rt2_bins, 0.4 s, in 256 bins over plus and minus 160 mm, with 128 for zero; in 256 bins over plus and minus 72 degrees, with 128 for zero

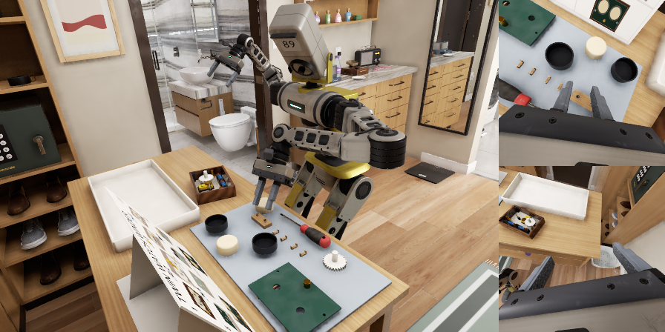R 267 -392 1156, 73 7 -68, 38 -86 33, 110. L 418 289 910, 55 27 -79, 44 -90 0, 34. Base. Camera 751 995 1408, -36 -83 -43, -90 43 -8

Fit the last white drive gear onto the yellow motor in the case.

0 128 128 128 128 128 128 0 101 204 128 128 128 134 176 128 128 128
